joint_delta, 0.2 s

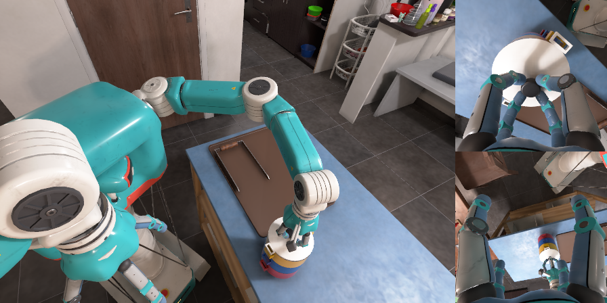R joints 116 44 -61 82 118 -115 -17, 404 -111 1262, 0 0 -100, 0 100 0, 126, tips 0 -73 123, 72 0 123, 0 72 123, -72 0 123. L joints 95 46 -85 69 -77 85 -84, 569 216 1000, 0 -1 -100, -59 -81 0, 24, tips 0 18 123, 19 0 123, 0 -19 123, -19 0 122. Torso joints 438. Base. Camera 586 -119 1632, -39 55 -74, 81 59 2

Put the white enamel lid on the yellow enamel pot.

R500500500501500500501500 L508507503506505509507505t500503500i503500500m500497500r497500500 B500500500
